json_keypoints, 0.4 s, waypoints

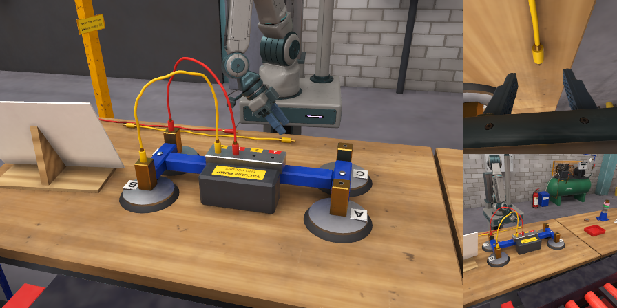R 384 42 57, 3 61 -79, -100 6 1, 56. Base. Camera 1528 135 606, -85 -19 -49, -19 98 -4
{"arm": {"points": [379.8, -32.1, 151.2, 421.2, 39.4, 56.3, 345.8, 43.9, 56.9]}, "base": [0.0, 0.0, 0.000]}

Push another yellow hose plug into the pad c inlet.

{"arm": {"points": [377.8, -26.7, 124.8, 412.7, 44.6, 30.0, 353.3, 49.4, 30.4]}, "base": [0.1, 0.0, 0.000]}
